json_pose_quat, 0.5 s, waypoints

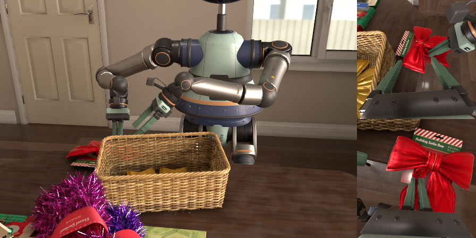R 401 -355 14, 54 6 -84, 12 -99 1, 7. L 448 -267 107, 17 -69 -70, -97 -25 1, 80. Camera 1532 13 618, -91 -12 -39, -12 99 -1
{"right": {"position": [0.401, -0.355, 0.014], "rotation": [0.014, -0.958, -0.057, -0.282], "gripper": 0.007}, "left": {"position": [0.448, -0.267, 0.107], "rotation": [0.241, 0.731, -0.562, 0.304], "gripper": 0.080}}

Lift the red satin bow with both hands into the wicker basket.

{"right": {"position": [0.396, -0.335, 0.013], "rotation": [0.020, -0.957, -0.063, -0.282]}, "left": {"position": [0.448, -0.270, 0.086], "rotation": [0.241, 0.730, -0.562, 0.304]}}
